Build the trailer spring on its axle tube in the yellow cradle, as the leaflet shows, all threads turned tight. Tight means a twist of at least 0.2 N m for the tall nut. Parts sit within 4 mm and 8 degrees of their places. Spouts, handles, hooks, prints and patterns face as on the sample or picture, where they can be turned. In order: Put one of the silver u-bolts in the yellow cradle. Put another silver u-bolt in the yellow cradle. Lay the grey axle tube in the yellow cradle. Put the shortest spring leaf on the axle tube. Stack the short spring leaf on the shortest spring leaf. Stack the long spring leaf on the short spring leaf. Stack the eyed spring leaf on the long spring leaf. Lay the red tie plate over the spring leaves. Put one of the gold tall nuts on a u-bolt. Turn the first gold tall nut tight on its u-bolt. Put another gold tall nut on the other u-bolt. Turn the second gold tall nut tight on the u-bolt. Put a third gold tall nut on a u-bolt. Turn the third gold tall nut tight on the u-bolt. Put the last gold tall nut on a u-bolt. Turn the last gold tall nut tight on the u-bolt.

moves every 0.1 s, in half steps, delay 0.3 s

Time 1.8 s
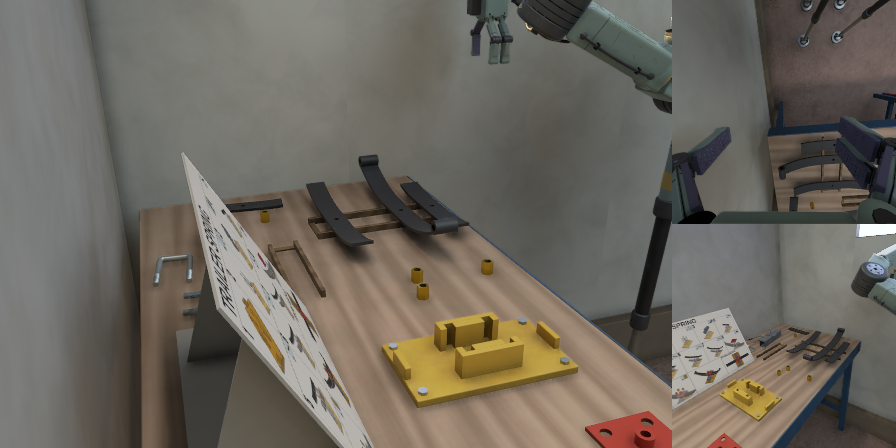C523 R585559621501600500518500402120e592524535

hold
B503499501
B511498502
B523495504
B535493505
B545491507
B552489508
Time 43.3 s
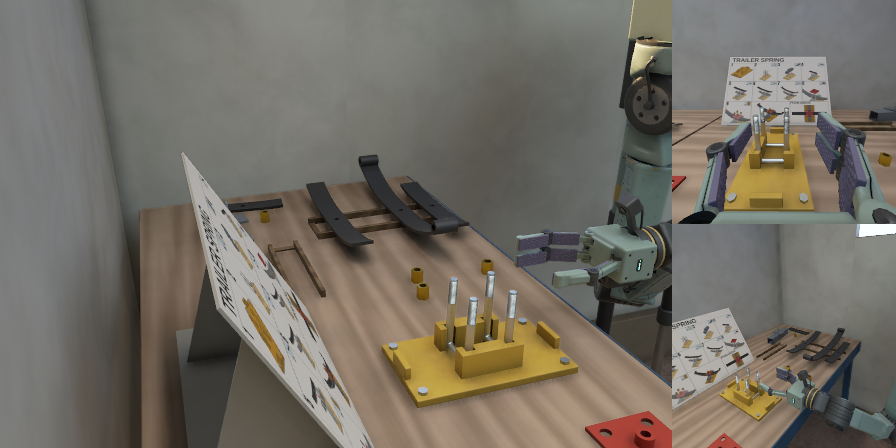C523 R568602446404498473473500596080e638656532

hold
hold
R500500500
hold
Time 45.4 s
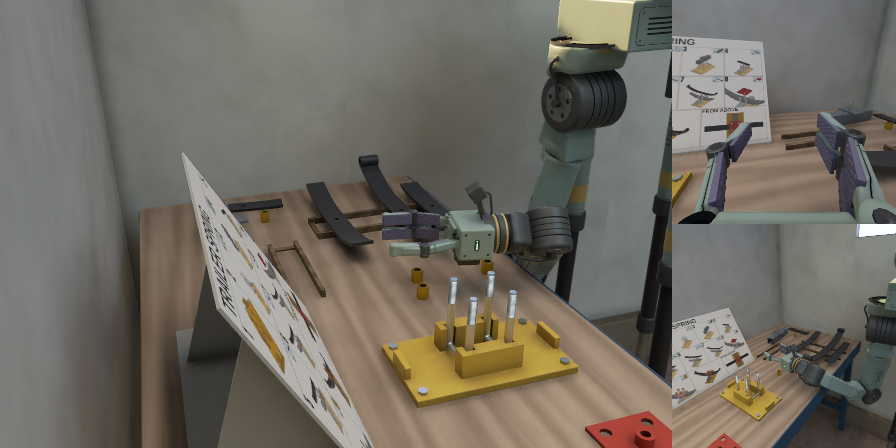C523 R519605480400499496496500600080e599654556

hold
hold
R500502500
hold
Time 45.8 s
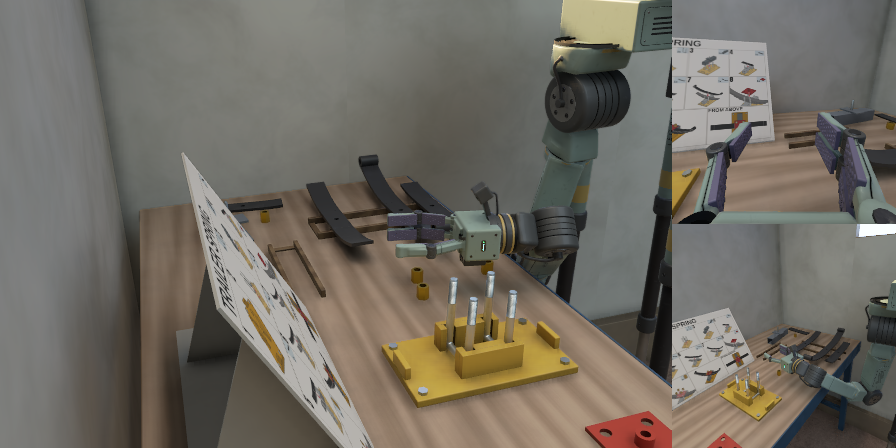C523 R522605478400499495495500600080e600654555

hold
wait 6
B496500500
B486500500
B471500500
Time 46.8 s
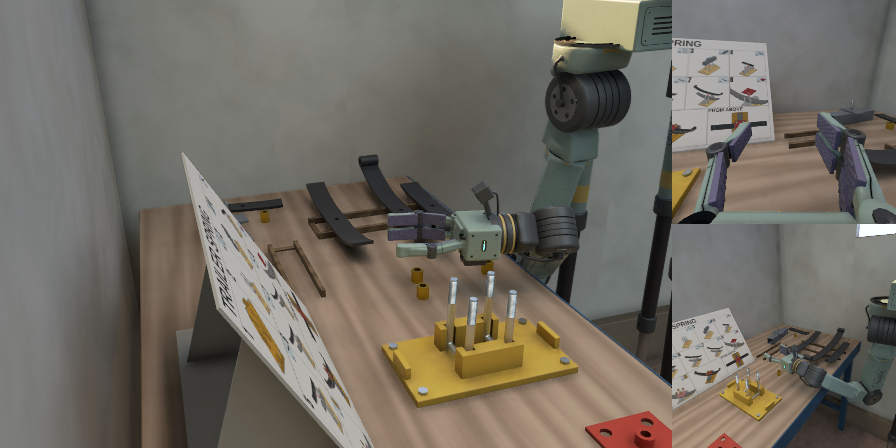C523 R522605478400499495495500600080e600654556

B456500500
B446500500
B442500500
B444500500
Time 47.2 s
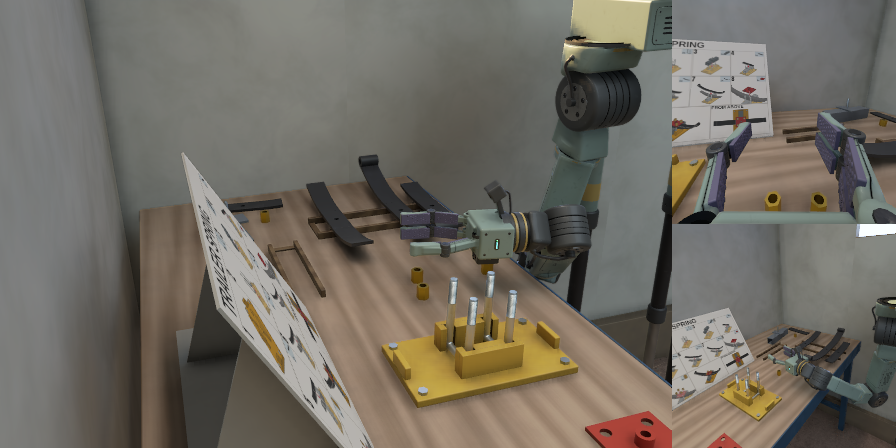C523 R529605480400499495495500600080e606654557

B449500500
B459500500
B473500500
B489500500
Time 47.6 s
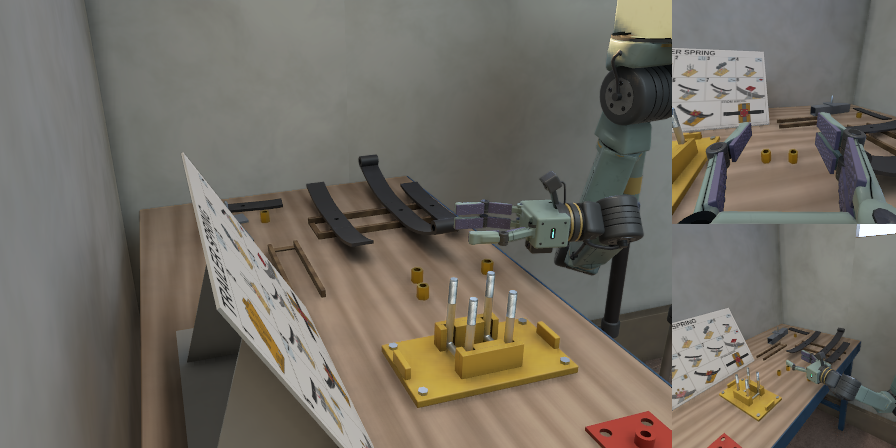C523 R551605487400499495495500600080e629654565

hold
hold
hold
hold
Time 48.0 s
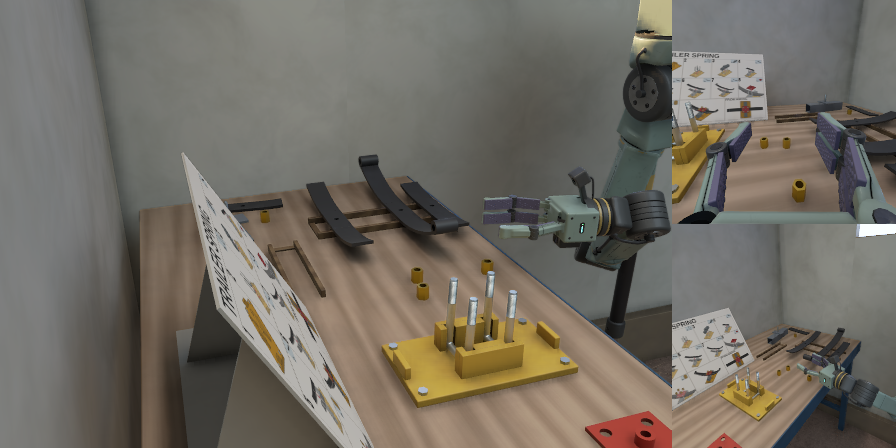C523 R563605491400499495495500600080e641654569

hold
R500490500500500500511
R498476499
R485458495501500494500
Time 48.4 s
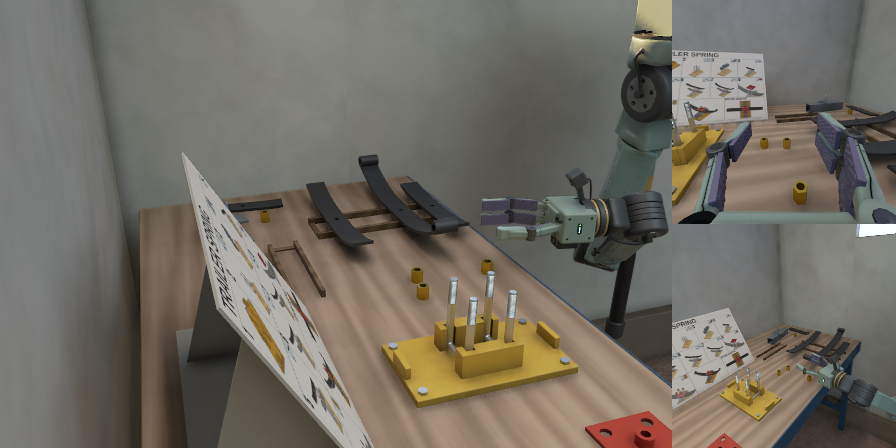C523 R562605491400499495495500600080e640654568

R469446490501500487500
R464446492500500480500
R463452494501500474500
R461452498502500470500e530458309
